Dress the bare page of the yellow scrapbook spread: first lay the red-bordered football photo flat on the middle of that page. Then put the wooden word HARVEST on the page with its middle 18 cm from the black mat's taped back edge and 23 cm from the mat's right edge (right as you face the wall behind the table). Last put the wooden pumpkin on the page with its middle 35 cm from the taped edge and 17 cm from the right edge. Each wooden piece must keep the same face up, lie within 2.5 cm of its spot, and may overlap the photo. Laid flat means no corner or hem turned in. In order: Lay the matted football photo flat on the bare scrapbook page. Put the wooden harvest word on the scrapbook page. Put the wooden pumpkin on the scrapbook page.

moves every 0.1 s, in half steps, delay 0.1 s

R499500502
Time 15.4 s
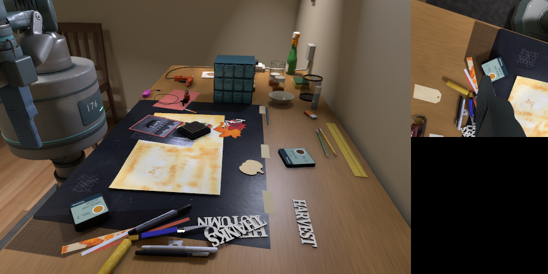C531 R427562341500600500513500599090e394443412

R504504509496492501500
R515512521488478501500
R529522544478462503500
R539530567473452507500
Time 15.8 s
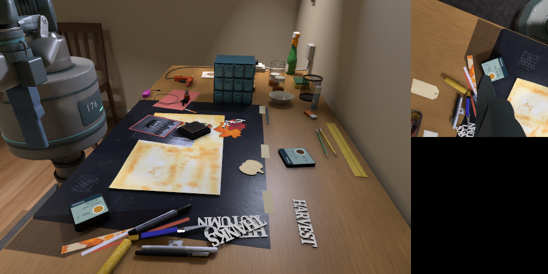C531 R431564345499600492499508600090e396441417

R540536585472446511500
R533540593470444514500
R525540595471444515500
R517534586473450517500
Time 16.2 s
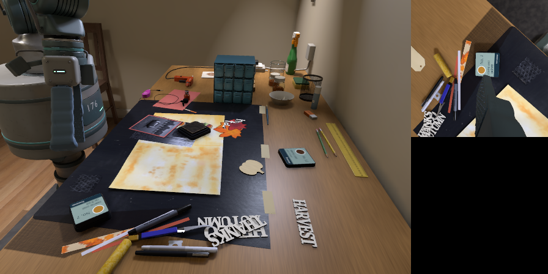C531 R438572364498595470460526588090e402437429

R511528578476454518500
R506528573476456520500
R505532579475452525500
R505534585472448530500
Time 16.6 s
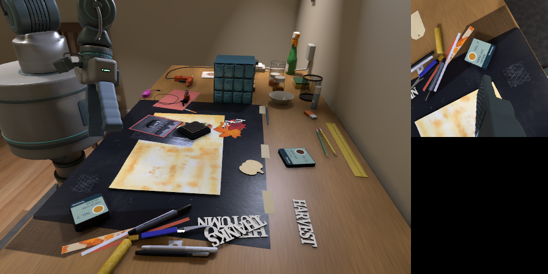C531 R440578380496588453430531564090e410436437

R503536596469446534500
R502538607466444539500
R498542616466442546500
R494546619468446547500
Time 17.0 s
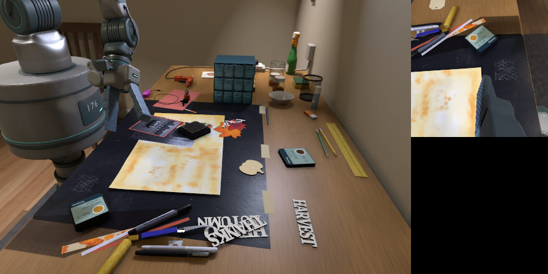C531 R441585401497574432404518524090e430445450

R491548620470454546500
R488550618473462542500
R485552613478472534500
R484552601485482524500
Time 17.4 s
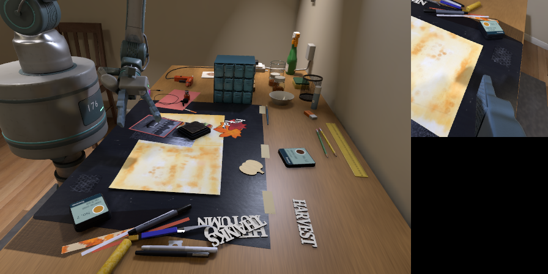C531 R439595426499557418401490494090e451465481

R485548582493490514500
R487540557
R492530533
R495516514
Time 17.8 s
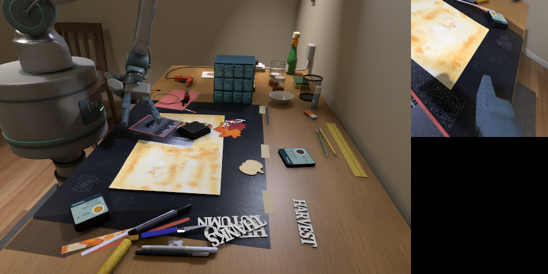C531 R436603439500554416402484490090e453476499

hold
hold
hold
hold
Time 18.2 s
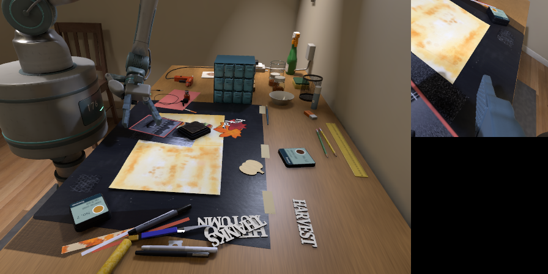C531 R436603439499555416402484490090e453476500

hold
R497504497
hold
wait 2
R498510499
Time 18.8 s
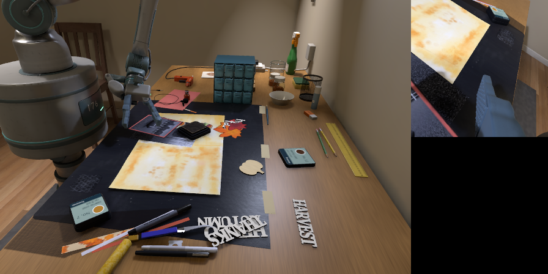C531 R436604439499555416402484490090e453477499

R498520499
R500530498
R498532500
R498526499
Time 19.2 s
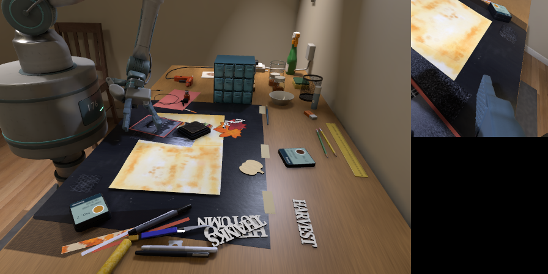C531 R436609439499555416402484491090e456482500

R498518499
R498510499
R498508499
hold
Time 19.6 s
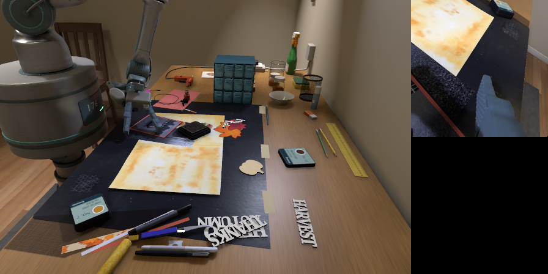C531 R436611439500555416402485491090e456484501

hold
R498504500
R496502499
R483500490
R469500477499500504500
R462502456
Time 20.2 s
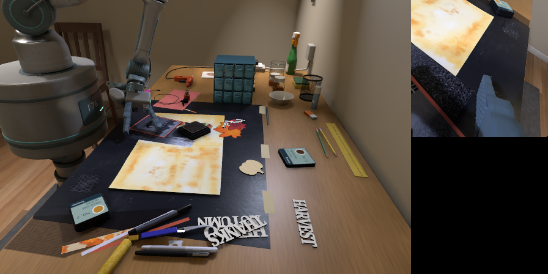C531 R434610438500555416402485491090e457485500

R464502437
R473504424
R485504423
R496504435500500502500
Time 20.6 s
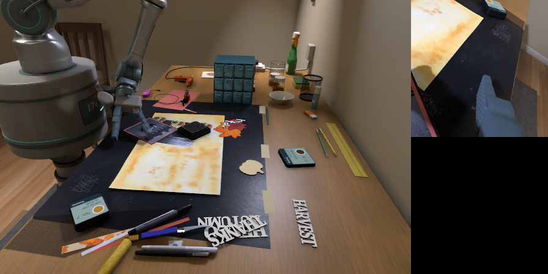C531 R429610426499555416402485491090e462488483

R502502450
R501502471
hold
hold
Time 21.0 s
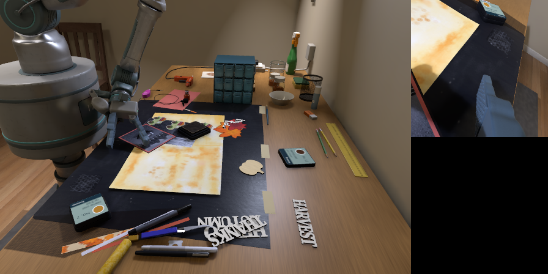C531 R429610417500555417402484490090e462487472

hold
R506502484
R515502468500502502500
R524504449502502501500
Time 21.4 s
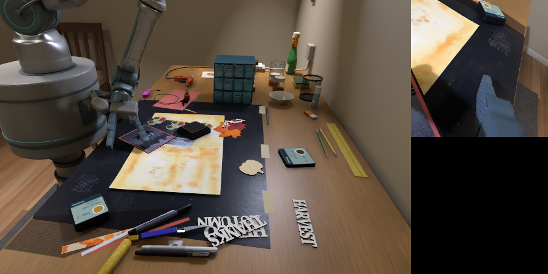C531 R430610415499555417402484490090e462486467

R530504439502500501500
R537504431503500503500
R539504433
R534504444503502503500
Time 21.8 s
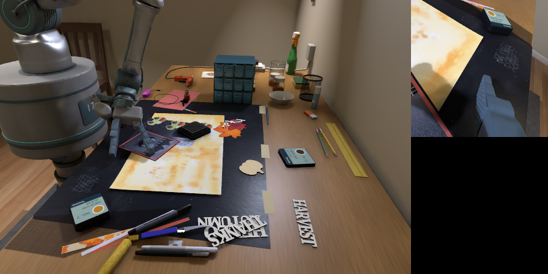C531 R436610405499557418402484490090e459483454

R527504460
R513504478
hold
hold
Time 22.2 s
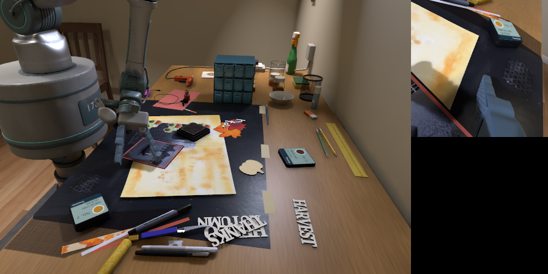C531 R442610396498559419402484490090e456480445

hold
R498502500
R500502498
R509502487
R520502474500500502500
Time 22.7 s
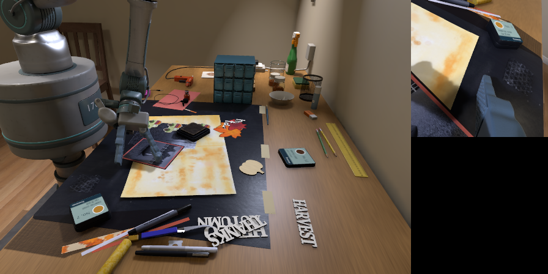C531 R442610395498558419402484490090e456480445

R535502458502502501500
R545502450503502503500
R544502454
R534502469502500501500
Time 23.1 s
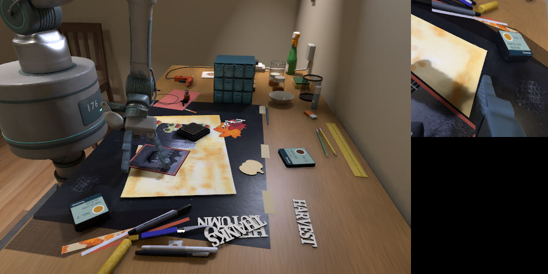C531 R450610387497560420402483491090e453478440

R519502485
hold
hold
hold
R512502491
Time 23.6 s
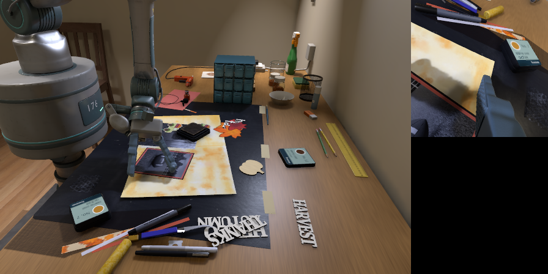C531 R453610384497561420402483490090e452477437

R528502481500500502500
R548502470502502501500
R560502467503502503500
R557502472
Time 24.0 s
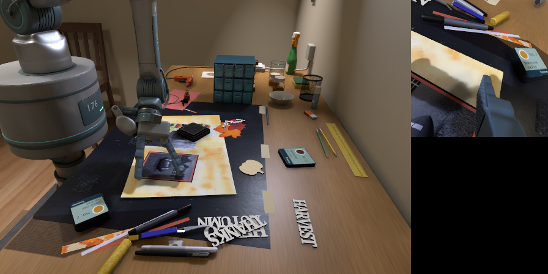C531 R462610379496562421402482491090e452478436

R543502481502500501500
R522504490
hold
R499502502
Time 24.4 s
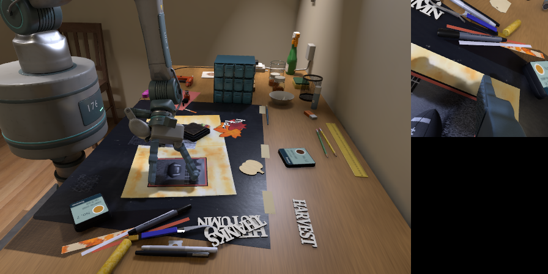C531 R468610376496563422402482491090e452478435

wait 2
R498504500499500502500
R496506501499500504500
R489506505
R479508507499500504500
R469506510
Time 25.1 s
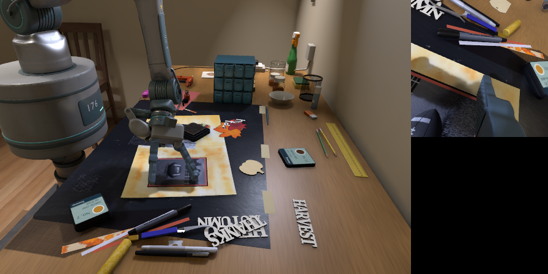C531 R468610376496562422402482491090e452478435

R462506512
R462506512497498505500
R467506510
R479506505
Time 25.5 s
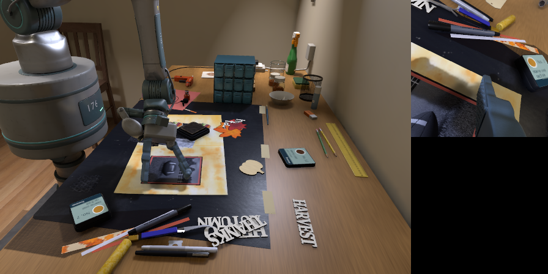C531 R462610378497562421402483491090e451478435

hold
hold
R500500500
R508494498499502504500
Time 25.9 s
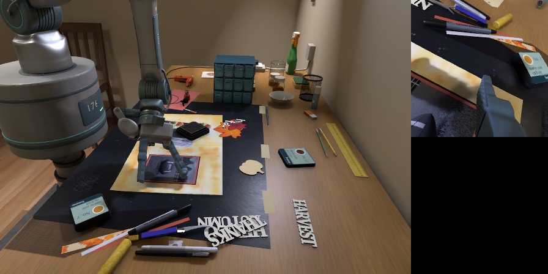C531 R461610378497562421402483491090e451478435

R523486492499508494500
R538482488497514480500
R552478485498522466500
R563476480497528455500
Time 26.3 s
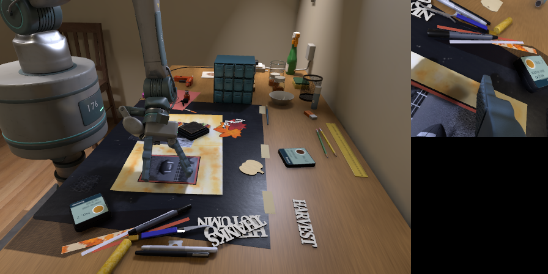C531 R467608376497561421400492498090e451476436

R573474478497534445500
R579476476497538439500
R581476476498540433500
R581476476499542428500
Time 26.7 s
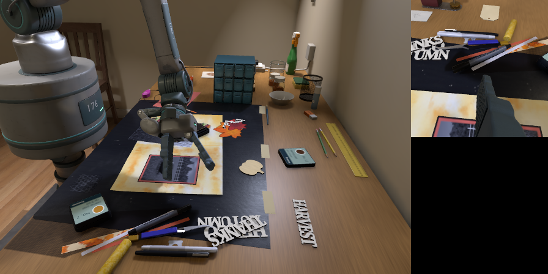C531 R483602371501561421408531523090e451476436

R581478476500546426500
R583480475503548421500
R583480475505548419500
R583480475504548417500
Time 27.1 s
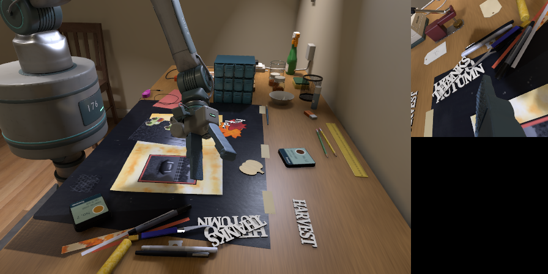C531 R500598366507560420449571549090e452478436

R583480477506548416500
R583482477508548416500
R583480475510548417500
R583482475511546419500
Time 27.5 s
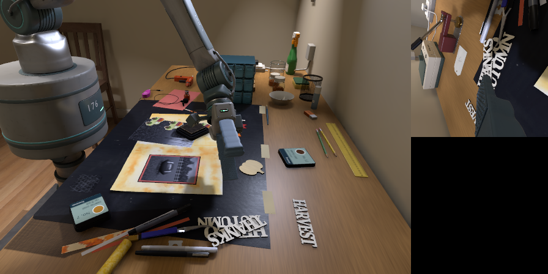C531 R515594361512558420507580559090e454482436

R583482475511544421500
R583486475512542425500
R583486475511538429500
R583486475513536435500
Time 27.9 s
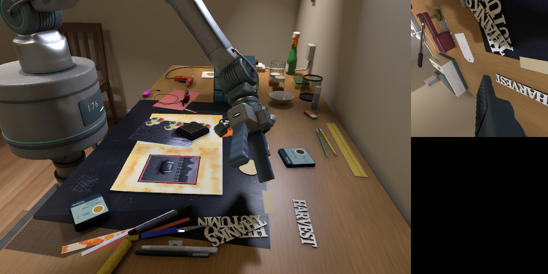C531 R535590355519557420571549551090e457492434

R577488479512532441500
R571490480512528448500
R560494483508522457500
R550496486506516468500
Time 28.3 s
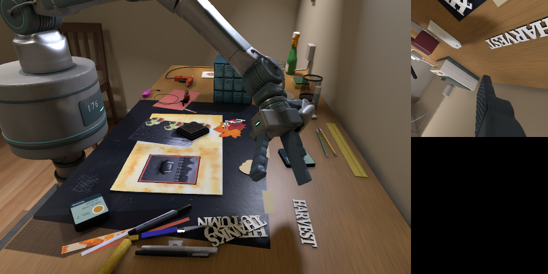C531 R551588350523556420593511534090e460506433

R535500491503508481500
R521502495
R510502498
hold
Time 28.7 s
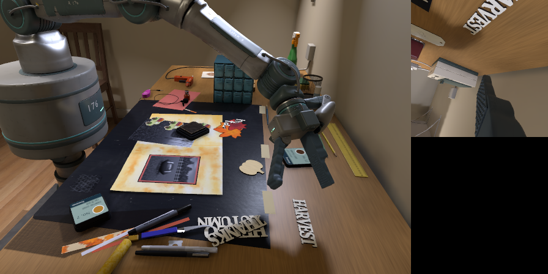C531 R558588348525555420596499529090e461514433

hold
hold
hold
hold
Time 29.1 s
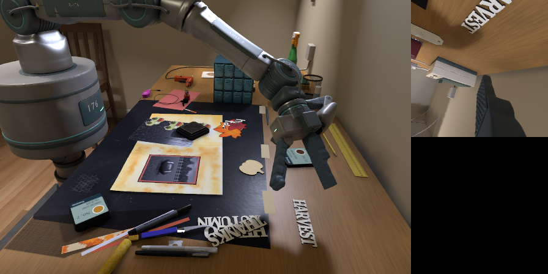C531 R558588348525555420596499529090e461514433

R495498505
R494498508
hold
hold
hold
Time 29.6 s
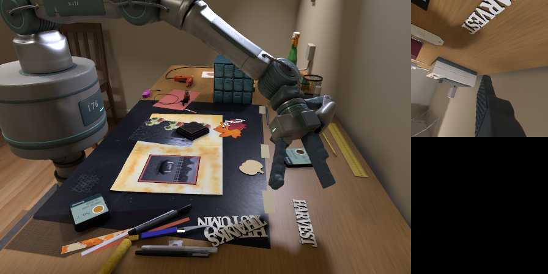C531 R558588349525555420596499530090e461513433

R496502501
R497512503e500522500
R497528503e500538500
R497546503e500554500
R496552501e502560500
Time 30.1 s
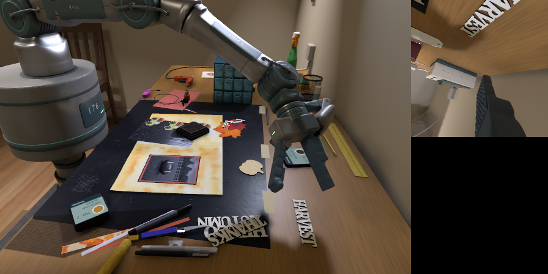C531 R558592349525555420596499530090e461519433

R497556503e502564500
R497552503e502560500
R497542503e500552500
R497524503e500534502
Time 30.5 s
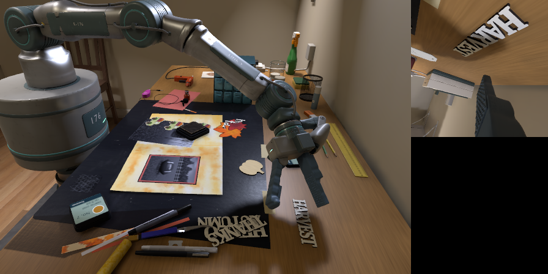C531 R558603349525555420596499529090e461529433

hold
hold
hold
hold
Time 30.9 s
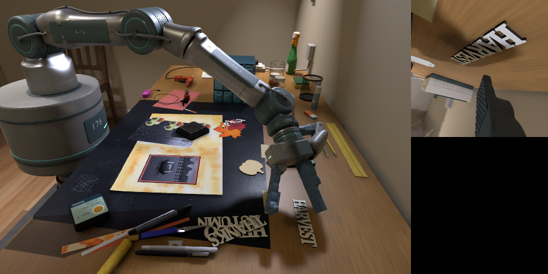C531 R558605349525555420596499530090e461530433

hold
R500514498
R500528494
R499538494
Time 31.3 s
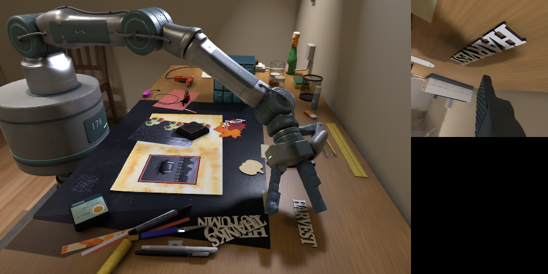C531 R558607348525555420596499529090e461534433

R496532499
R486518503500504500500
R477506506500508500500
R463506507500514500500
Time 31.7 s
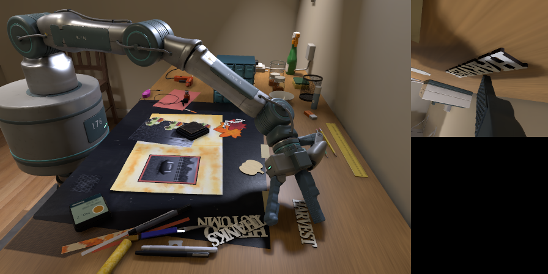C531 R557612347524555420596499528090e462537433

R453506510500518500500
R449506509500524502500
R449506509500526502500
R449506509500526502500
